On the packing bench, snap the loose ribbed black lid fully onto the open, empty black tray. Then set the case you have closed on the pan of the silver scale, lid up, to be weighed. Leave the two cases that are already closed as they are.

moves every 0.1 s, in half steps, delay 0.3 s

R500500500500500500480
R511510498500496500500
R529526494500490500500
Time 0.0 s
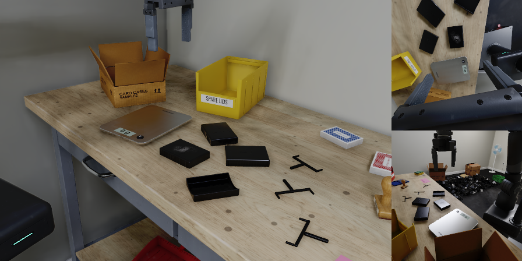C525 R487547463500600500446500416110e398487416

R549544489500484500500
R561556485500480500500
R570564484500478500500
R572564485500476500500
R572566485500476500500
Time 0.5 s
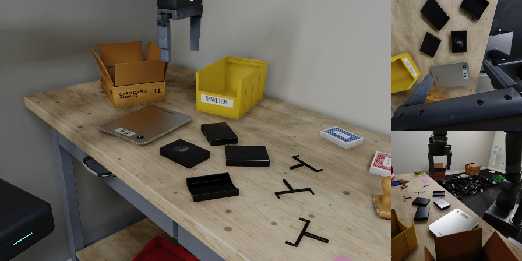C525 R495554461500600500453500412110e402489417

R571566483499476498500
R573566482499478498500
R572564485500478500500
R571568483500476500500
R566570486499476498500
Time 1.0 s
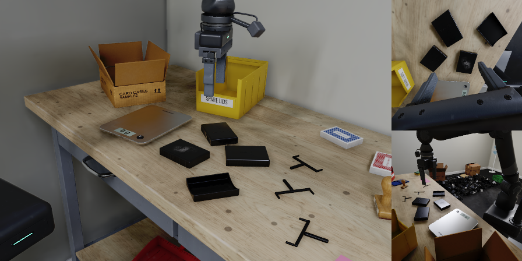C525 R516574457500600500476500403090e423499421

R554568489499478498500
R535566493500482500500
R518546494502488499500
R505520497
hold
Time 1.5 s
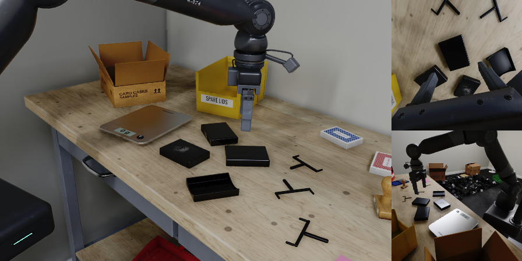C525 R531592453499600500496500400090e439510421

hold
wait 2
R501524502
R501550502
R500566500
R499564498
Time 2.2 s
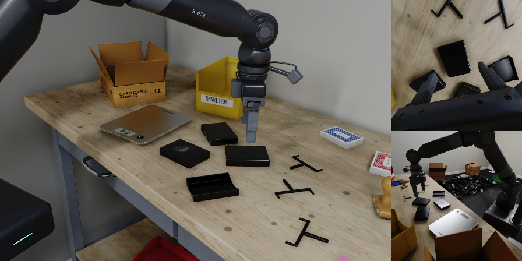C525 R532595453500600500498500400090e440511421

R500554500
R500538500
R500522500
hold
hold
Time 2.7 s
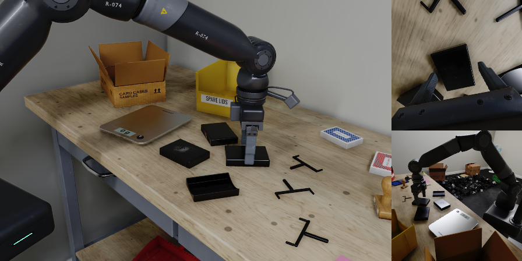C525 R532611453500600500498500400090e444515422

R500498500500500500479
hold
hold
hold
hold
hold
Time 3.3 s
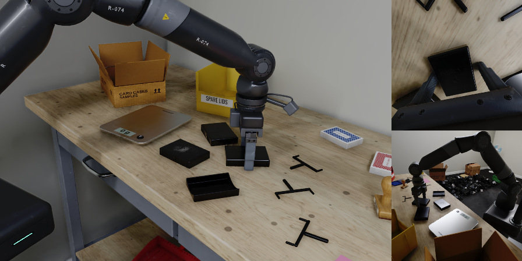C525 R532613453500600500498500400081e444515422

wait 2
R499470498500500500490
R495442491498498501500
R477436465497490502500
R456452438493482504500
R445470419493478504500
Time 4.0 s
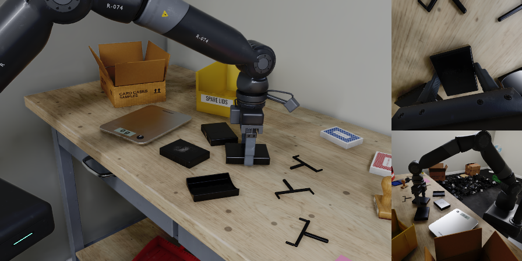C525 R532606452500600500498500400073e442513421

R440488410491476505500
R439498404491476505500
R440502410491478505500
R455516431493484504500
R469528456495488503500
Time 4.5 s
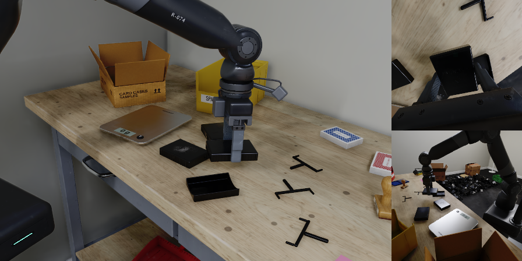C525 R518600431498600493519493402072e430501412

R485522479497494502500
R496508493
hold
hold
R501508502
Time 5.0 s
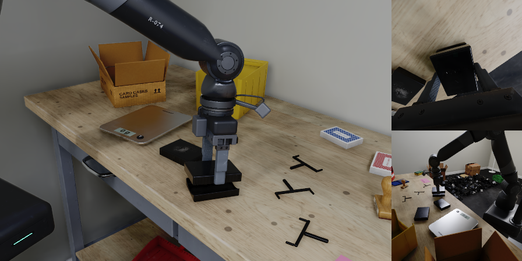C525 R511604420496599489528490404072e426498409

R504516502
R503516501
R500512500
R495508496
R493504492
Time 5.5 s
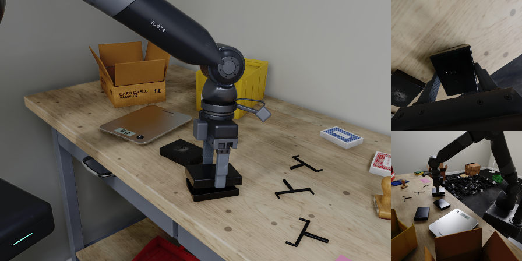C525 R511607421496599489528490404072e427499409

R495500487504500500500
R499502487508500498500
R500506488511500496500
R500510493515500494500
R500512496513500495500
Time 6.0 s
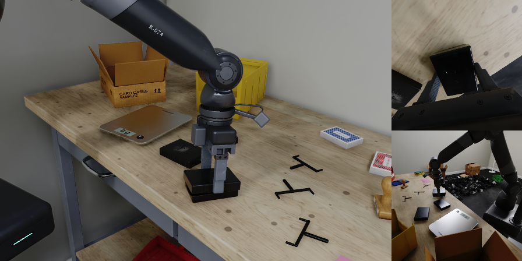C525 R510608418497600492528493404072e427499407

R500514500
hold
hold
hold
R500504500500500500510
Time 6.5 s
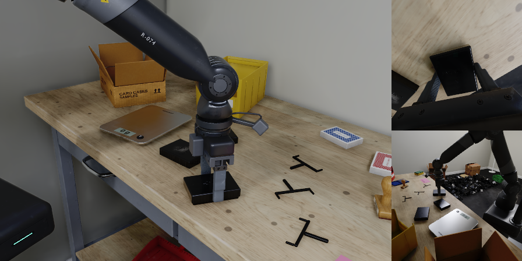C525 R511611418500600499528499404072e426498404

R500504500500500500508
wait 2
R499500498
hold
R497488499
R492472498
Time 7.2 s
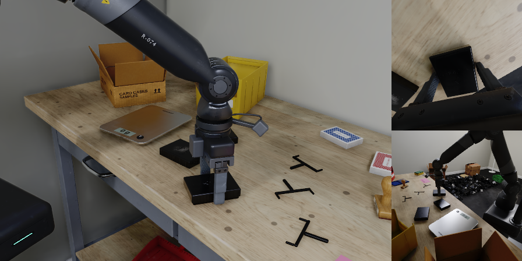C525 R510611417500600500528499404080e426498404

R477466493502500496500
R452476486504500491500
R452488486504500491500
R475494494501500495500
R495500499
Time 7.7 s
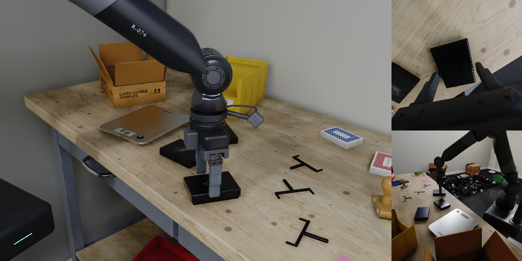C525 R505606416503600501528500404080e418494403

hold
R500500500500500500472
hold
hold
hold
hold
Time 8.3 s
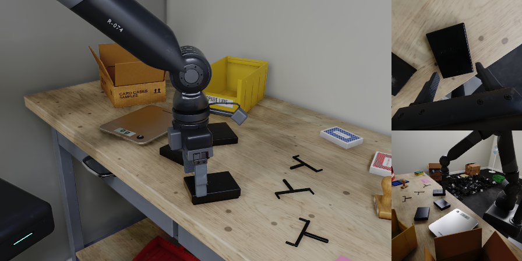C525 R502605415506600502528500404080e414492402

hold
hold
hold
R500512500
R497532499499500503500
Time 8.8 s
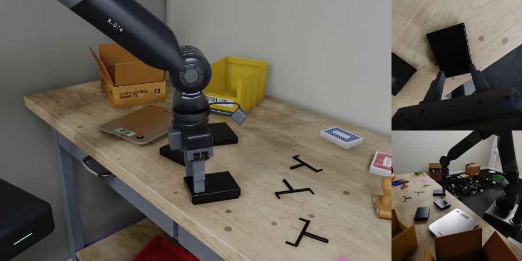C525 R502605415506600502528500404052e414492402

R497544499
R497552499500500504500
R497556499
R502496499500500500500
hold
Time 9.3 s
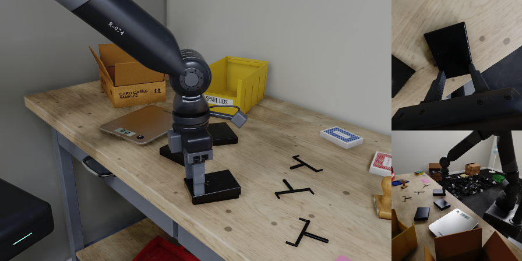C525 R502608415506600502528500404052e416493402

hold
hold
hold
R498490501
R506480506
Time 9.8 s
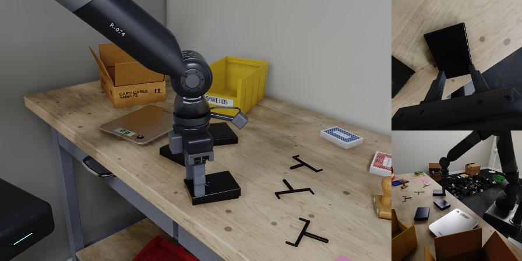C525 R502607415506600502528500404052e416493402

R552478518496500509500
R595482527494500517500
R584496525494500517500
R548506514497500511500
R519528505499500505500
R504548500
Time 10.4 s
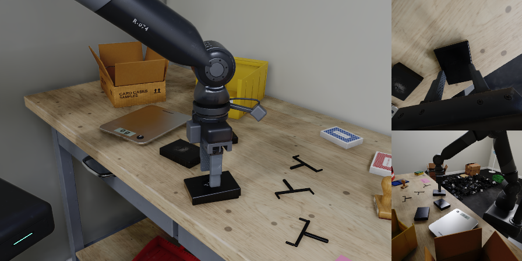C525 R515603419498600499528500404052e429500405

R500546500501500502500
R499554498
R497556499
R503500501500500500500
hold
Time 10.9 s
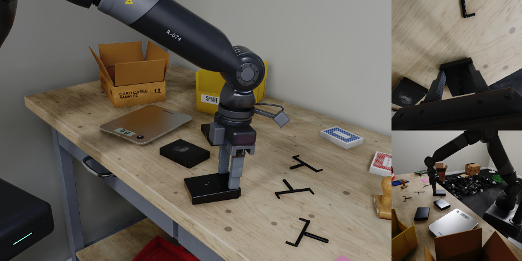C525 R519608420494600499528500404052e434504405

R500502500
hold
hold
R498494497
R492488495499500498534
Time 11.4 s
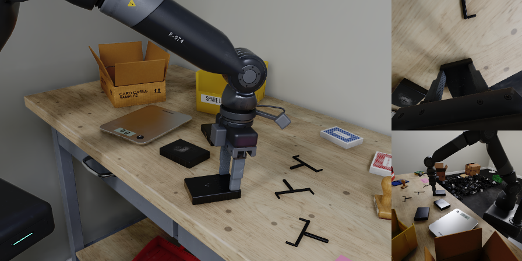C525 R519607420494600499528500404052e434504405

R465488488500500493500
R441494483503500489500
R455496487504500491500
R482498497
hold
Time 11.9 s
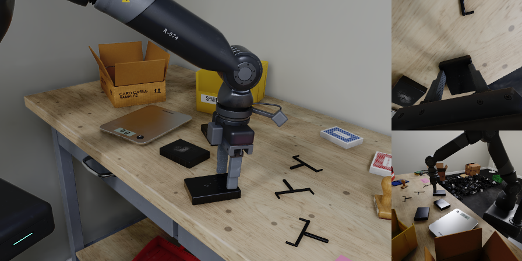C525 R514606418497600499528500404052e426498404

hold
hold
hold
hold
hold
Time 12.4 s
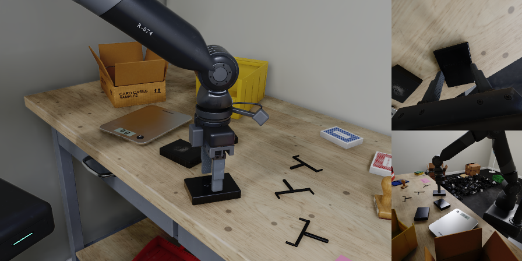C525 R510606417500600500528500404064e424497403

hold
R502516499
R504530500
R503530501
R500520500
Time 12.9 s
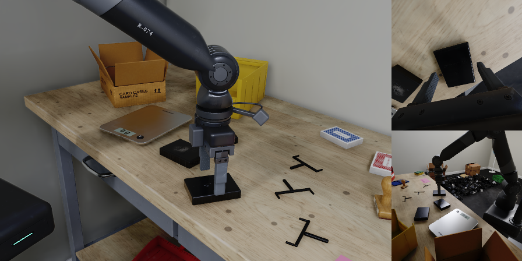C525 R510606417500600500528500404086e424497403

hold
R500502500
R500500500500502500482
hold
hold
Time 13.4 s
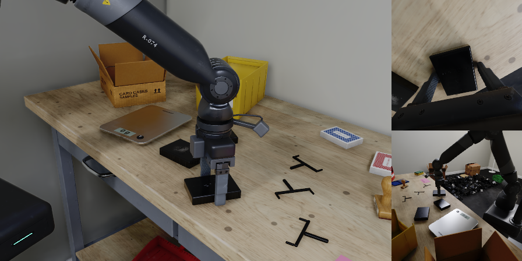C525 R511612417500600500528500404086e427499403

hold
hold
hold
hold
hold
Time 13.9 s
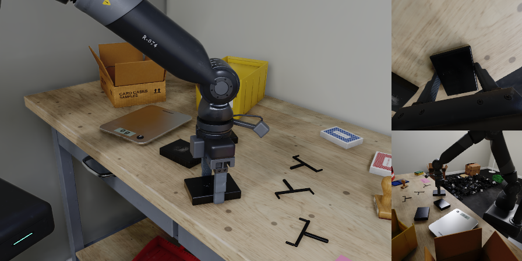C525 R511612417500600500527500404073e427499403

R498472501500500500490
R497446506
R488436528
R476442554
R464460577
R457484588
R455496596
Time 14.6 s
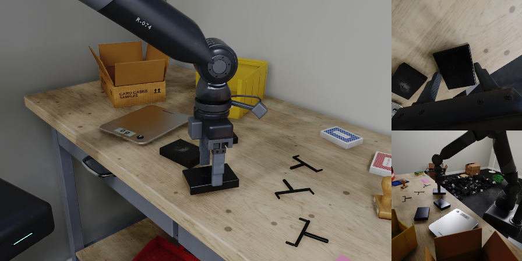C525 R508600423500600500527500404073e420495405

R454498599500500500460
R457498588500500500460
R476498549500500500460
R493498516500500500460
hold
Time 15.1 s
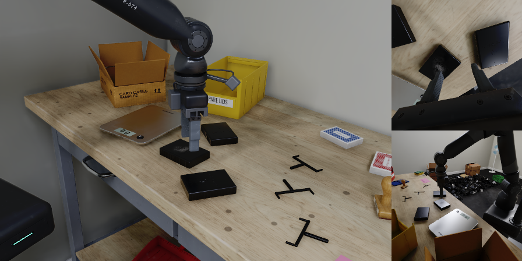C525 R496597448500600500527500404063e414492412

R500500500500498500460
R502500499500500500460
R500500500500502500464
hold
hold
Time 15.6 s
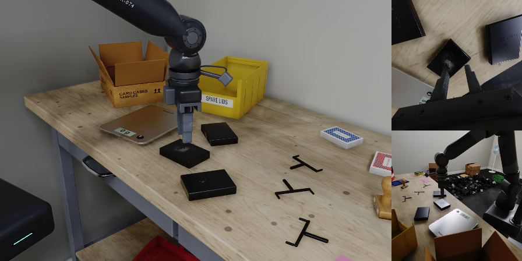C525 R495597450500600500527500404027e414492413

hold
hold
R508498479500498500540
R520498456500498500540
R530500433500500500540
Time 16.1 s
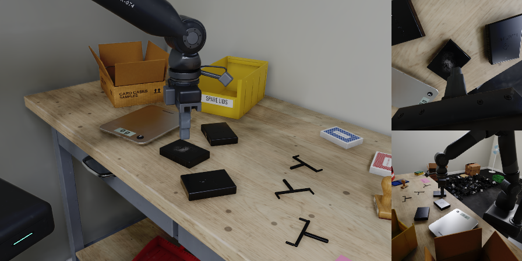C525 R495597450500600500527500404000e414492413

R536500423500500500540
R537500418500498500540
R536500419500498500540
R533500430500498500540
R526500445500500500540
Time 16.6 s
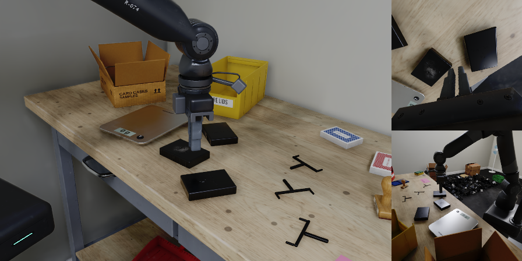C525 R503597433500600500528500404018e417493408

R513500471500500500540
R503500489500500500540
R500500500500500500536
hold
hold
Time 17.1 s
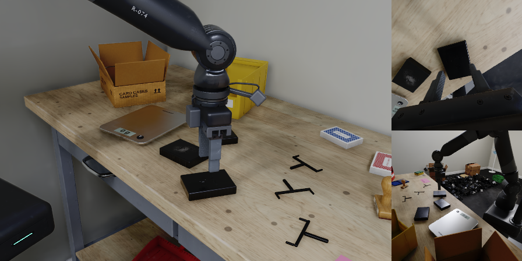C525 R509597421500600500529500404063e420495404

hold
hold
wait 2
R498520501
R497540499
R499552498500498500500
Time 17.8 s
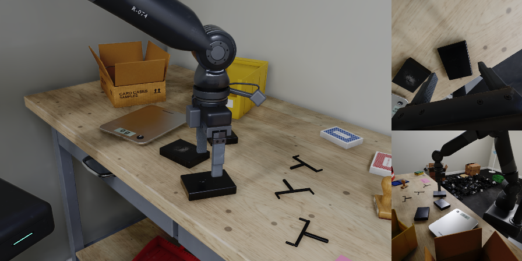C525 R509597421500600500528500404090e420495404

R500550500
R498544501
R500532500
R500516500
hold
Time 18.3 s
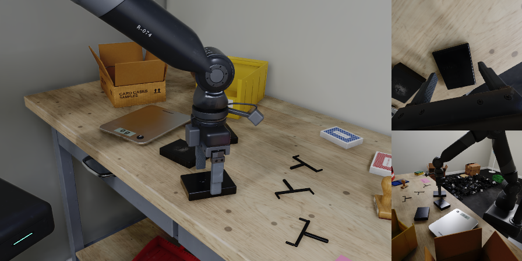C525 R508610421500600500529500404090e425497404

hold
R500498500500500500478
hold
hold
hold
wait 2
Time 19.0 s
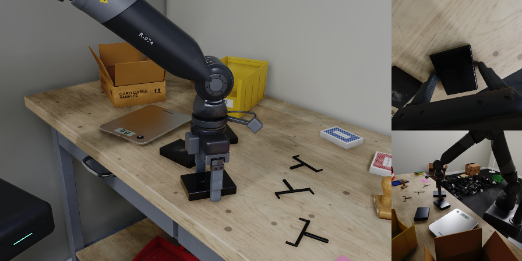C525 R508612421500600500529500404090e425498404

hold
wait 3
R500476500500500500490
R498450504
R488436523
R477438548
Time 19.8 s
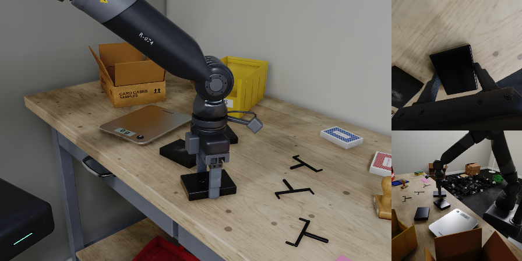C525 R508610421500600500529500404073e425497404

R468458572
R460480586
R455494594
R455496594
R455498594
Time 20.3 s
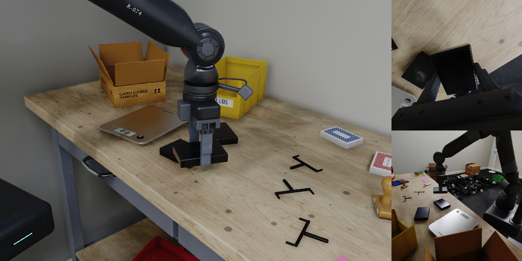C525 R502598435500600500529500404072e416493408

R457496593
R458496594
R456496595
R455498594
R455498594
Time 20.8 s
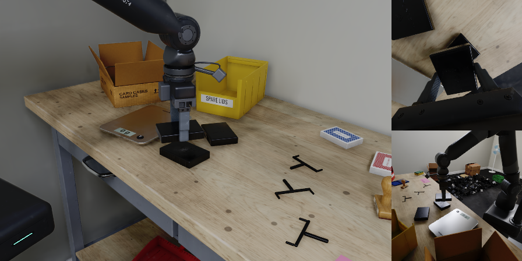C525 R490597461500600500529500404072e412492415

R458498594
R457498593
R457502593
R459512587
R470532564
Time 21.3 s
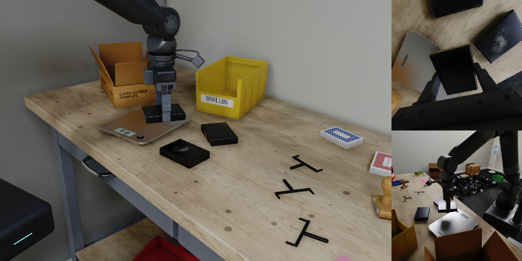C525 R478596486500600500529500404072e412493424

R481548539
R492546518
R497534506
R502516499
hold
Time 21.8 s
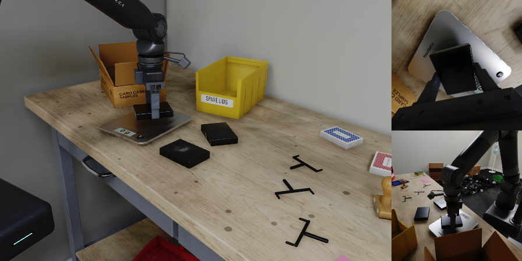C525 R471604501499600500529500404072e415497431

hold
R500502500
R500502500499500498518
hold
hold
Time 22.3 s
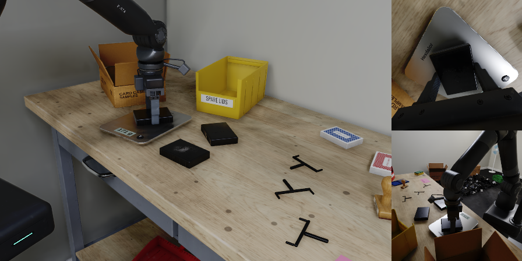C525 R471607501499600500529500404072e417498433

hold
hold
hold
R500494500
R500476500
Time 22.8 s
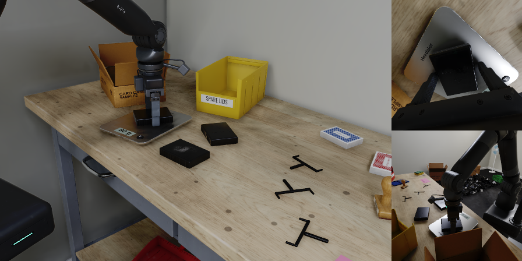C525 R471607501500600500529500404090e416498433

R500452500
R500430500
R500418500
R500422500
R499436498
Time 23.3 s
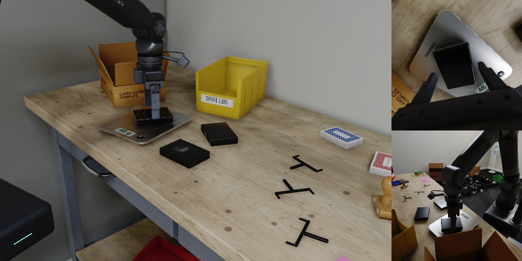C525 R471598501500600500529500404090e413496431

R500464500
R500486500
hold
hold
hold
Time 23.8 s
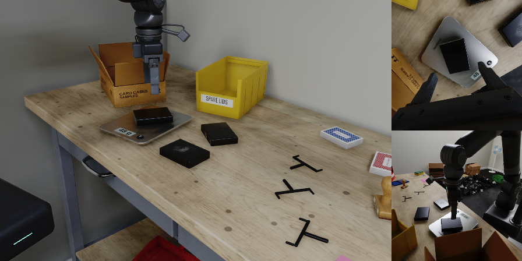C525 R471585501500600500529500404090e409493428

hold
hold
hold
hold
hold
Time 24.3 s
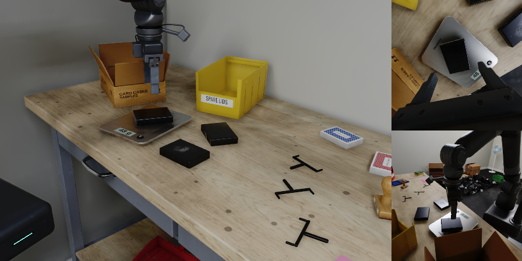C525 R471585501500600500529500404090e409493428

hold
hold
hold
hold
hold
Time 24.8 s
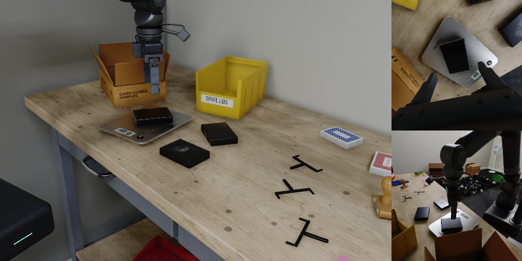C525 R471585501500600500529500404090e410493428

done
